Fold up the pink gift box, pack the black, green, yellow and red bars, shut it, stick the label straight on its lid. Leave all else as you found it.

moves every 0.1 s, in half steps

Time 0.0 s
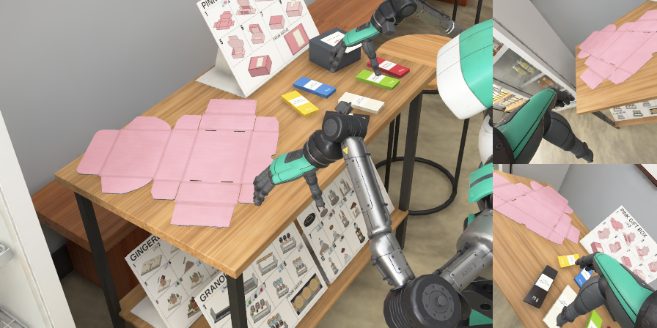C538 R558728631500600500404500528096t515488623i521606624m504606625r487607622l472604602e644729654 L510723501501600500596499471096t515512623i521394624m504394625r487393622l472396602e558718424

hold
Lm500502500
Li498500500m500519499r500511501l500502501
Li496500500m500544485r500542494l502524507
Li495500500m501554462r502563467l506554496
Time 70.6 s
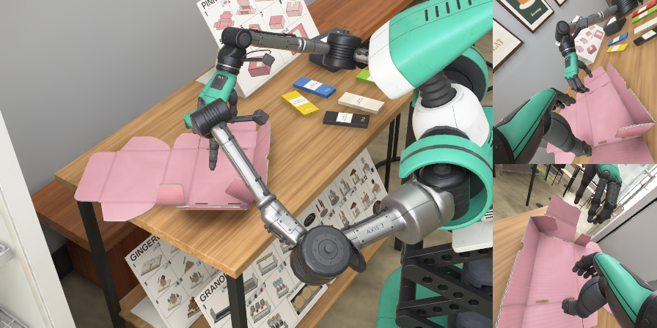C538 R474740593500600500445500416060t515509624i521584625m504584625r488585622l472587609e553723651 L467723546489598516514518403088t515505625i521402627m504400625r488400621l472399604e520722460

R562482542499532498500t500496500i500504500m500504500r500504500 L501518517491508492500i500498499m500505500
R566494534499532498500l500503500 L501520517491508492500t500496500i500500498m500505500r500505500l500505502
R567504529500532497500t500496500i500504500m500504500r500503500l500504499 L501522517491506492500t500498500i500501499m500501500r500502500l500501501
R570508526502534499500e567496549 L498520517492506493500t500492500i500498499m500502500r500502500l500501500
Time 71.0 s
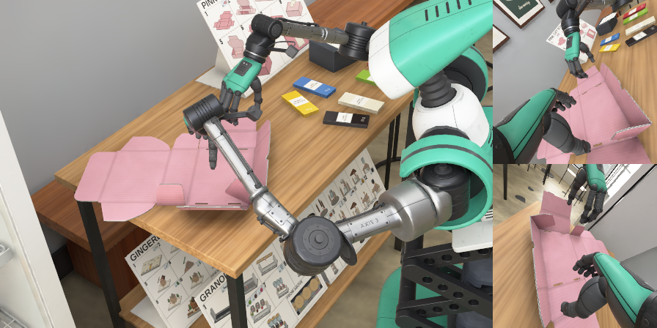C538 R488738601501600500427500432068t515505624i521588625m504588625r488589622l473591609e566724663 L468727550496599510509511401079t515500625i521406626m504406625r488406621l473406608e517721466

R571506525502534499500t500496500i500504500m500504500r500504500l500503499e569492545 L499522518492508493500t500499500i500497499m500504500r500503500l500501501
R571506525500534500500t500498500r500503500 L500526523492508493500t500497499i500504499m500505500r500505500l500504502
R571508525499534498500t500497500i500503500m500503500r500504500l500503499 L500534528492506496500t500500499i500507500m500501500r500502500l500501501
R571508525500534497500t500497500i500502500m500502500 L499542531492506499500t500491500i500502500m500502500r500502500l500502501
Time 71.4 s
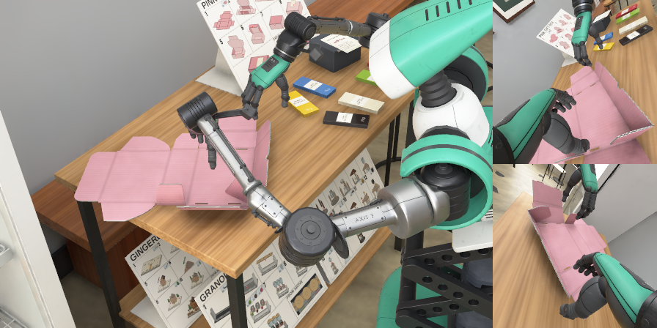C538 R503739606500600500412500453076t515501624i521592625m504592625r488593622l472594607e582722672 L468732555500600504504504400072t515496624i521408626m504410625r488410621l472408608e515721472

R571508525500534497500t500496500i500504500m500504500r500504500l500503499 L501544533492506499500t500497500i500501500m500503500r500504500l500502501
R562506523500530500500i500503500 L501536530493504501500t500498500i500503499m500505500l500504501
R536504513500516500500 L501522517496502501500i500503500
R512502503500504497500 Li500505500l500501500
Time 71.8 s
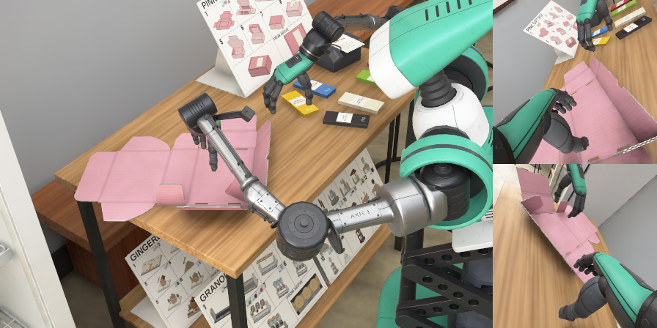C538 R515740611500600500404499472084t515498624i521596625m504596625r487597622l473596607e594721676 L468739560500600499501499400065t515492624i521411625m504414625r488413621l472412609e513723477

Lt500489500i500505501m500502500
Lt500499500i501500500m499500500
Lt500502500i500501500
hold
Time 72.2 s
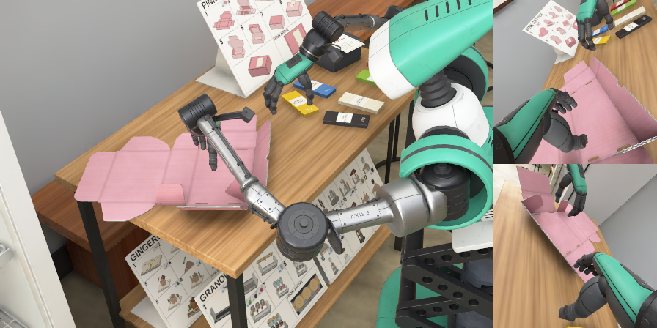C538 R515740611501600500404501472084t515497624i521596625m504596625r487597622l473596607e594721676 L468740560500600499501499400060t515489624i521414626m504415625r488414621l472412609e513723477

L502498499i500501500
L504496499
L507494499
R500500500
